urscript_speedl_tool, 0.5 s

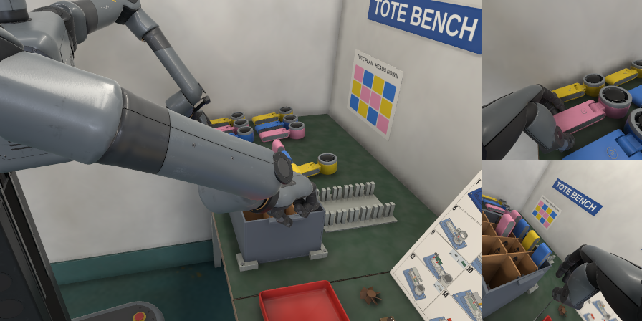R 100 439 551, 27 94 22, 74 -35 58, 18, tips 17 29 123, 25 64 124, 6 64 124, -13 41 66. L -123 599 1258, 49 87 11, 21 1 -98, 44, tips 17 -16 124, 26 -77 125, 6 -78 125, -13 -40 67. Base. Camera 1403, 0 50 87, 100 1 0

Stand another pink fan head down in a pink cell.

speedl(in_tool([0.000, 0.000, 0.000, 0.00, 0.00, 0.00]), a=5) # right
rq_move(207) # right
set_thumb([0.000, 0.000, 0.000]) # right
set_index([0.000, 0.000, 0.000]) # right
set_middle([0.000, 0.000, 0.000]) # right
set_ring([0.000, 0.000, 0.000]) # right
speedl(in_tool([0.000, 0.000, 0.000, 0.00, 0.00, 0.00]), a=5) # left
rq_move(195) # left
set_thumb([0.000, -0.010, -0.001]) # left
set_index([-0.002, 0.014, 0.000]) # left
set_middle([0.000, 0.014, 0.000]) # left
set_ring([0.000, 0.000, 0.000]) # left
set_base([0.000, 0.000, 0.000])
